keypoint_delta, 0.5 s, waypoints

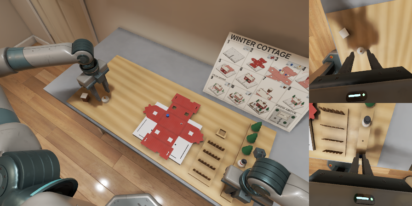R 253 710 82, 0 100 0, 84 0 -55, 12. L -263 690 500, 0 100 0, 56 0 83, 50. Base. Camera 759, -2 84 54, 100 2 0

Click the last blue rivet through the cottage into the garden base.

R458455575511500493491500506 L500500500 B500500500
